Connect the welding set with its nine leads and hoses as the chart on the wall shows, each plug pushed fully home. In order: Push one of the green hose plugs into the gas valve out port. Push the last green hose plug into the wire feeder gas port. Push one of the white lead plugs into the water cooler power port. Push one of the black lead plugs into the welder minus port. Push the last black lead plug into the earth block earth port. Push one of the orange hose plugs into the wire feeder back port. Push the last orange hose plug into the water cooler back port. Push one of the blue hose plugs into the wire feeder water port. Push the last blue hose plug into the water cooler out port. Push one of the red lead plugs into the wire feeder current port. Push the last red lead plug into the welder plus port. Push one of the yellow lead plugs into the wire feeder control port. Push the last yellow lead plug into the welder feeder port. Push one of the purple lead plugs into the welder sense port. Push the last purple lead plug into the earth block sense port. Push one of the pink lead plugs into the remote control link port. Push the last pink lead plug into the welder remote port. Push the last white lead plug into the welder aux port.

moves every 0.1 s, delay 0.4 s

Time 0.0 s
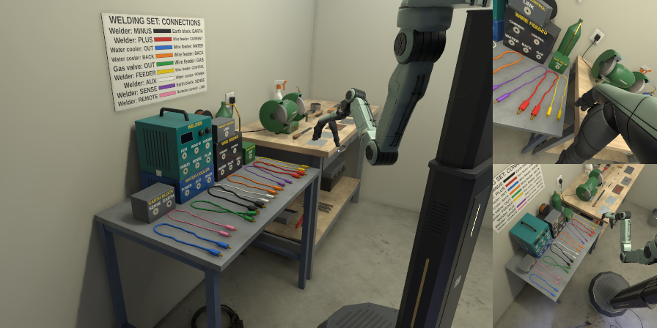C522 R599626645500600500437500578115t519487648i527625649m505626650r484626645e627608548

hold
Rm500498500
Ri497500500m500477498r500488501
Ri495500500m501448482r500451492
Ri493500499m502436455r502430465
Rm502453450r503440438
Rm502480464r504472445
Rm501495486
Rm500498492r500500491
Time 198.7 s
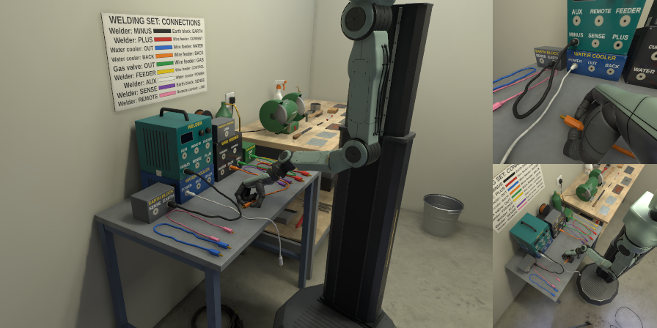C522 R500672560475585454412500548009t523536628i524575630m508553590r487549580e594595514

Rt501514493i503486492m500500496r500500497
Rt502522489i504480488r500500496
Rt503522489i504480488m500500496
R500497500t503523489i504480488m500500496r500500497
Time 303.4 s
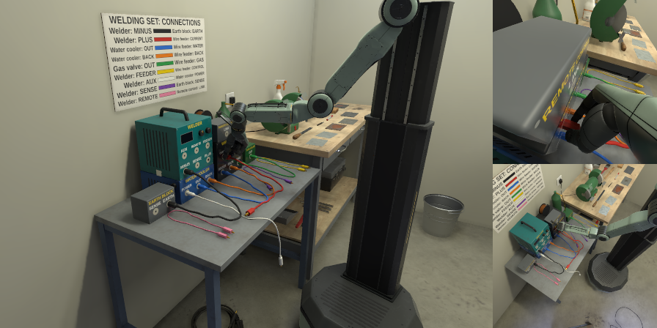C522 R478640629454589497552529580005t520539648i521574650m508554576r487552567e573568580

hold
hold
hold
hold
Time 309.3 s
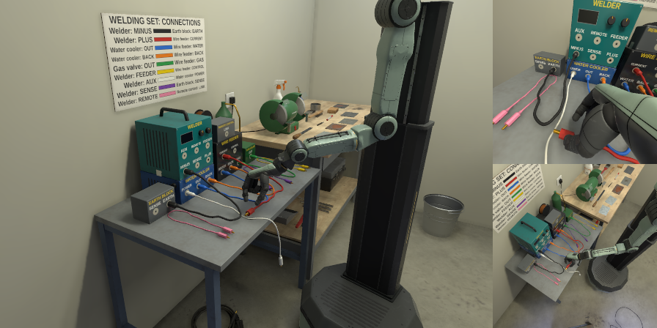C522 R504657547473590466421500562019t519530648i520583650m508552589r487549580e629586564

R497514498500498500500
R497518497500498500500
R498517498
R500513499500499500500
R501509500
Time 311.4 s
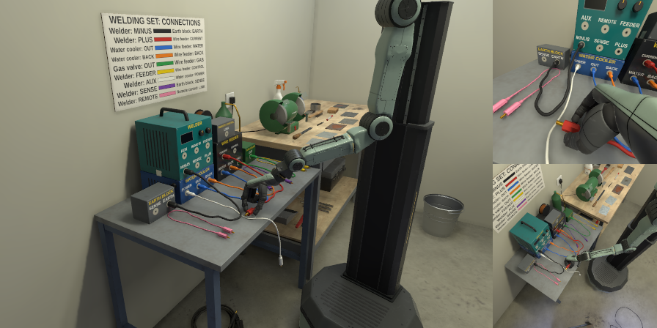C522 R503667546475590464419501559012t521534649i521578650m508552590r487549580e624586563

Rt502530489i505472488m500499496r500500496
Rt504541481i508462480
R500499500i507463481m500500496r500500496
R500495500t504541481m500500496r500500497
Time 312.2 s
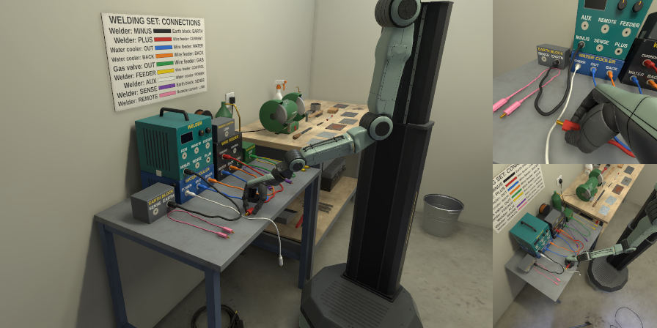C522 R503666546475590464419500559005t521538648i522573649m508552584r487549574e624586563

R500491500t502525491i504476491m500500497r500501497
Rt503530489i505473489m500501497r500501497
Rt503529489
Rt502521493i503480493m500501498r500501498
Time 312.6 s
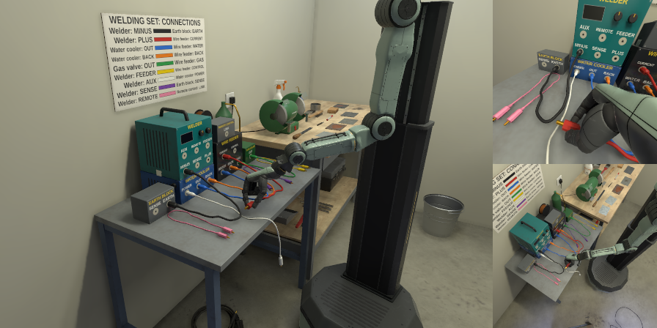C522 R503658546474590465419500559006t520538648i521573650m508552579r487550571e627586564

R500499500t502519494i502483494m500501498r500502499
R498497502500501500500m500501499
R495495507500504500500
R489490515499508499500
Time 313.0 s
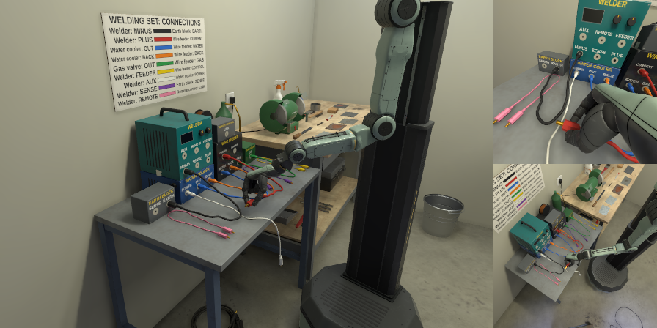C522 R503657546474590464419500559006t520538648i522573650m508553576r487551568e627586564

R483484524498512497500
R478479532497516496500t502522493i503480493m500500501r500499500
R475476538496520496500t502526491i504476491
R475475540496523496500t503530489i505473489
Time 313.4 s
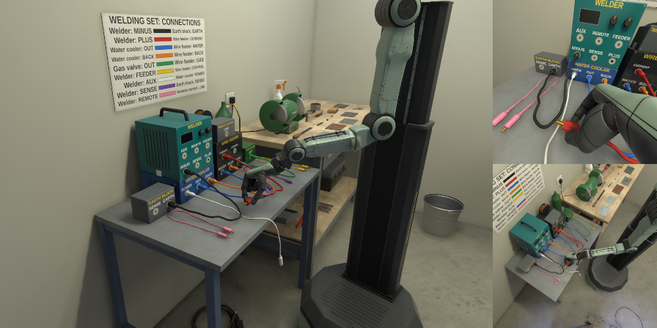C522 R501655550473590465423501564007t520538649i521574650m508554575r487553567e626586564

R478478537496524496500t504533486i506469486
R482482532495526496500t505537484i507465484
R486486528495527496500t506540482i507462481
R489488524495528497500
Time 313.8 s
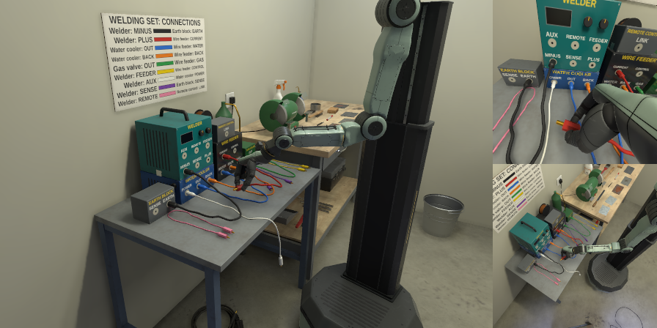C522 R491645566468589468445510583006t520538648i521573650m508554576r487552567e615585563

R491490522494529498500
R491491521493529498500
R491492521493528499500
R489493521494527500500
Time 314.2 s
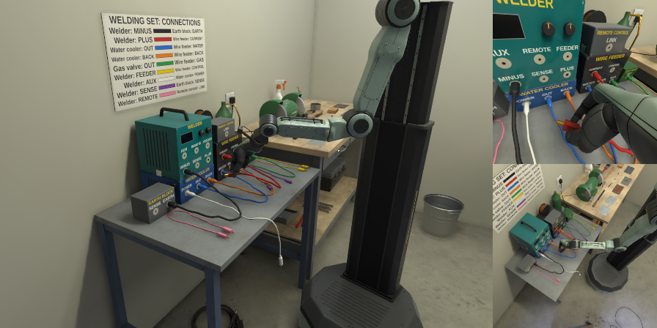C522 R484638579460588474482520596006t520539648i521573650m508554576r487552567e603583564

R486494520494526500500
R483496518495522500500
R480499517496517501500
R479501514497513501500
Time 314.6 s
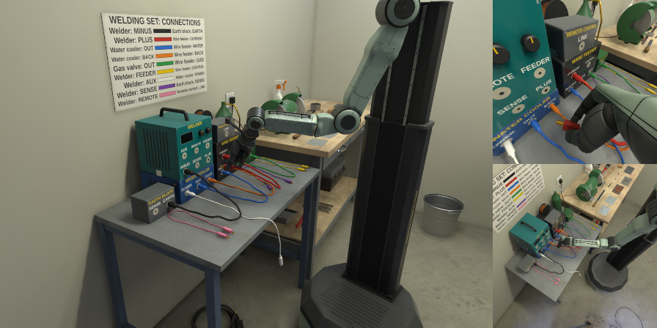C522 R480635589451586484523531592006t520539648i521573650m508554576r487552567e591579565

R482501511498508500500
R487500508499504500500
R493500504500502500500
R497499501t506537483i507464483
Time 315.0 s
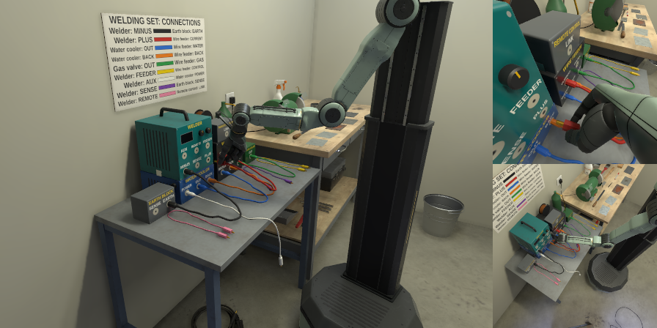C522 R471634597446584492547537580006t520539648i521573650m508554576r487552567e577572568

R499499500t505531488i505471488m500500499r500501499
Rt505523492i504477492m500501498r499501498
Rt504518494i502482494r499501499
Rm500500499
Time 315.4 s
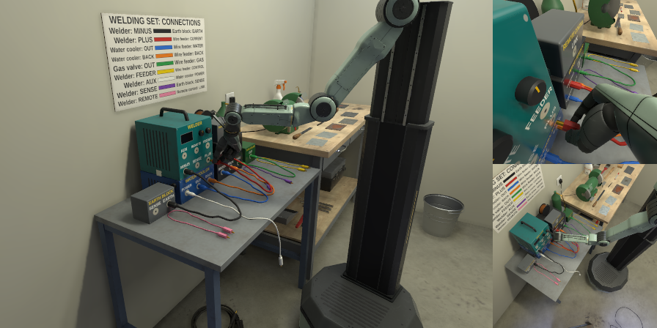C522 R467634600446584494550538578006t520539648i521573650m508554576r487552567e571568569

Rm500499501r500500501
hold
hold
hold
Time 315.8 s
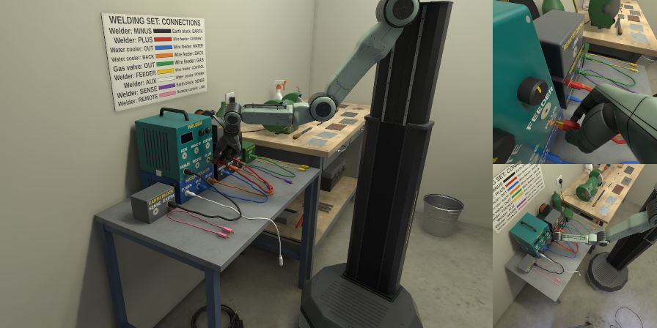C522 R467634600446584494550538578007t520539648i521574650m508555574r486552566e571568569

R499500502499501498500
R497500503498501497500
R496499503498501497500t504520494i503479493m500500501r500499501
R497500503t504518495i503482494
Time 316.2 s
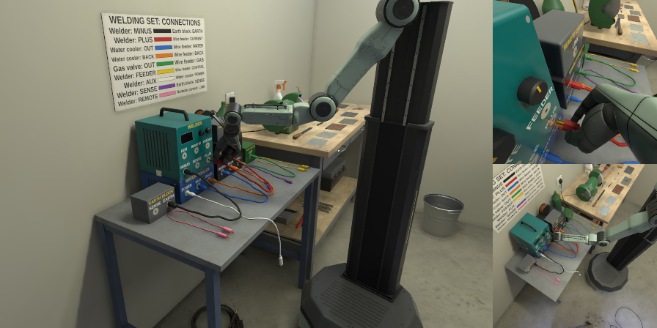C522 R468634600446584494550538578006t521539648i521574650m508554575r486552567e571568569

hold
Rt504519494
hold
hold
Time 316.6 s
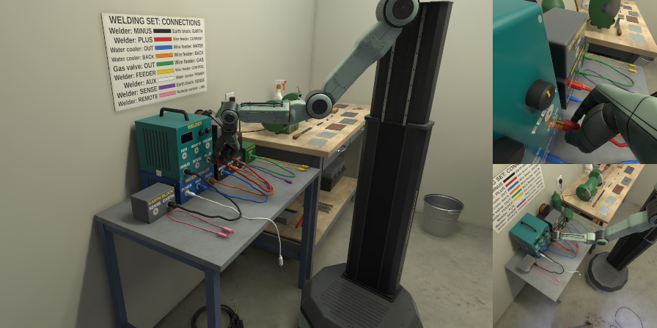C522 R466635601449586493552538576007t521538648i521574650m508554575r486552567e568566570

hold
hold
hold
R500499500
hold
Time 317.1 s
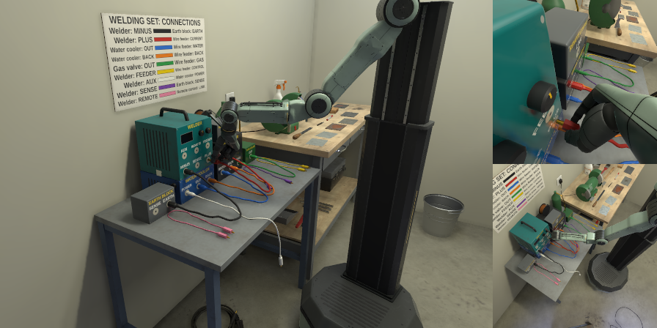C522 R466635601449586493552538576007t521538649i521574650m508554576r486552567e567566570

R500500500500499500500
R500500499500498500500
R500500499500498500500
R500499500
R500499501499499500500
hold
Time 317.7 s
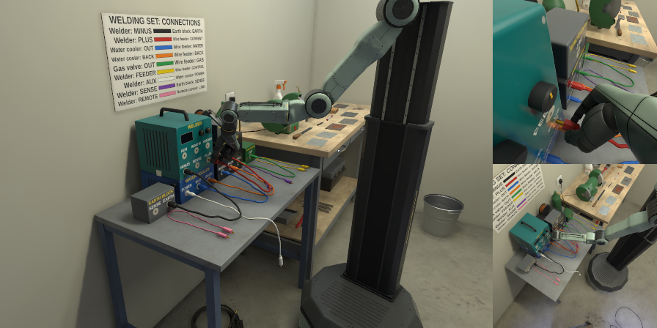C522 R466635601449586492552538577007t521538649i521574650m508554576r486552567e568566570

R500500500
hold
hold
hold
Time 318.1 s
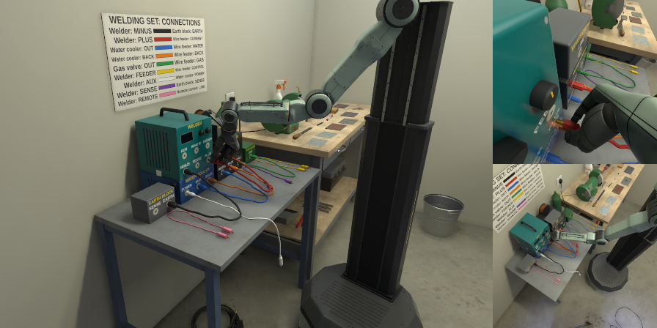C522 R466634601449586491550538578007t521538649i521574650m508554576r486552567e568566570

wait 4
R500500500
R499500501
R497500502
R497500502
R497500502
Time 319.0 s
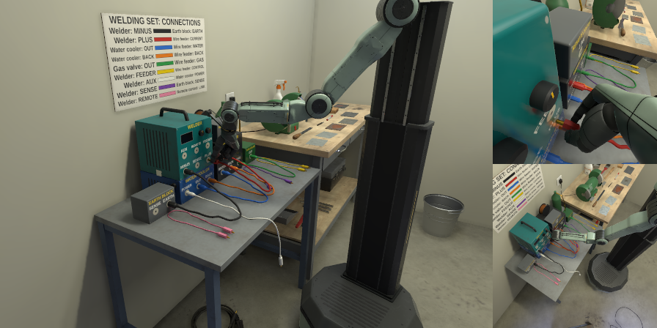C522 R466634601449586491550538578007t521538649i521574650m508554576r486552567e568566570

Rt503518494i503481493
Rt504522492i504477491
Rt503520493i503479492
Rt503519494i502482494
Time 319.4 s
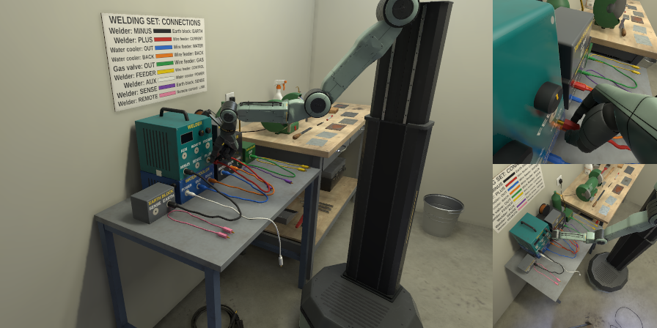C522 R465635602449586491550538578007t521538648i521574650m508554576r486552567e567565571

Ri503482494
hold
hold
hold
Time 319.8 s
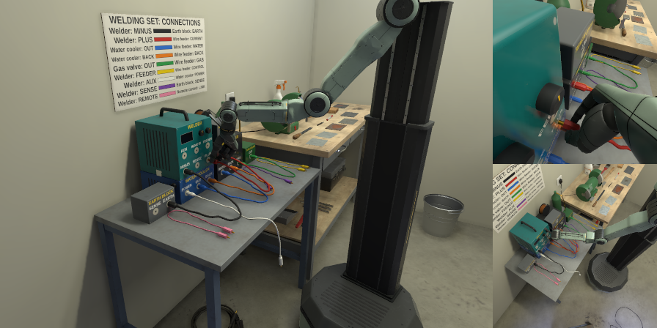C522 R465635602449585491550538578007t521538648i521574650m508554576r486552567e567565571

hold
hold
R500499500
R499499500501500500500
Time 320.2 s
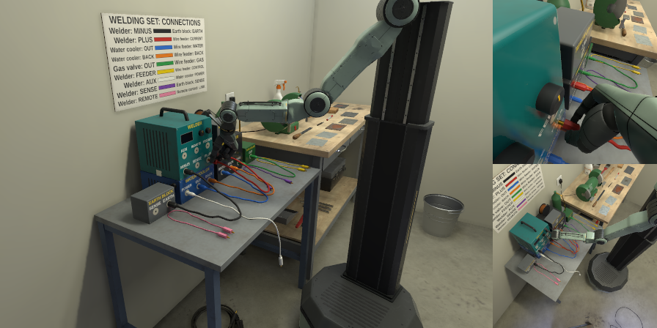C522 R465635602449586491550538578007t521538648i521574650m508554576r486552567e567565571

R497499501502501503500
R495499501503502505500t504521494i503480493
R493499502502501504500t505525492i504476491
R489498503t506529489i505472488
R489498504501501501500t505532487i506468486
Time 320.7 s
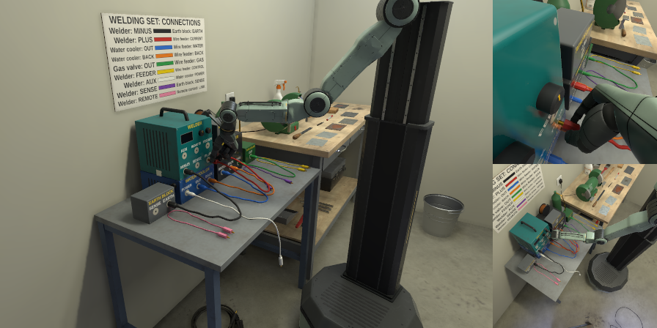C522 R464634602448585492550538578007t520538648i521574650m508554576r486552567e567565571

R488497503t507535484i507464483
R488497501t508538482i508460480
R488497500t505538482
R489497501
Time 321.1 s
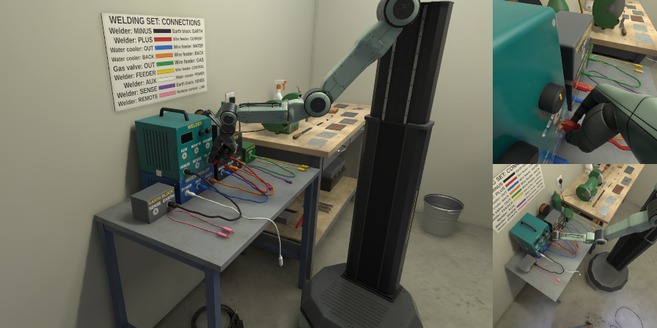C522 R463634603445584495550537578006t519540648i521575650m508554576r486552567e566564570

R491498501
R493498502
R494499503
R495500504
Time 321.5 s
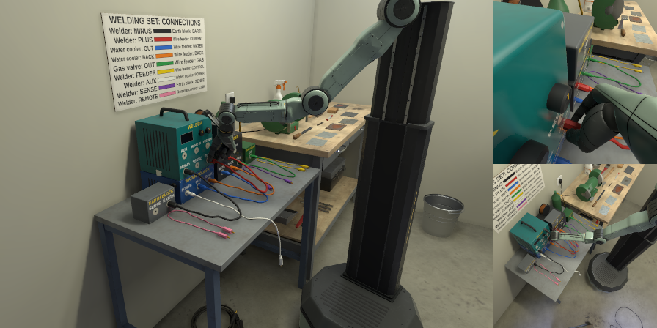C522 R461634603446584496551537578004t519541648i521576650m508554576r486552567e564563570

R496500504
R498500502500499501500
R500500500
R500500500
